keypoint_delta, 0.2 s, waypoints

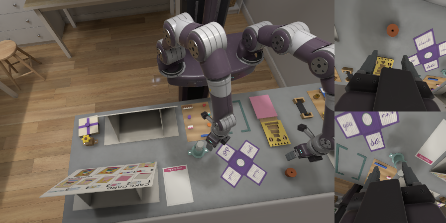R 168 830 280, 2 100 -1, -69 1 -72, 64. L 535 874 225, -1 100 1, -99 0 -14, 70. Base. Camera 1005, -5 88 47, 100 5 0

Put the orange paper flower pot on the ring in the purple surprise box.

R444495489502500498495499505 L502535467501501498501500498 B500500500
